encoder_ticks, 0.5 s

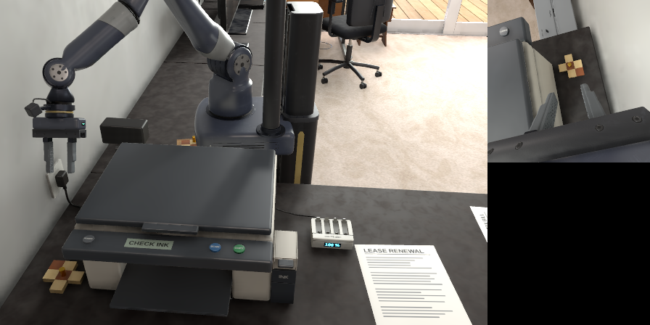R joints -39 46 72 29 46 -66, 476 433 255, 3 47 -88, 100 -6 0, 40. Torso joints 584. Base. Camera 74 1347 855, -4 -84 -54, -100 4 0
1609,2572,2871,2383,2566,1301,40,584,0,0,2048

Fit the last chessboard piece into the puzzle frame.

1590,2741,2750,2429,2534,1230,40,584,0,0,2048
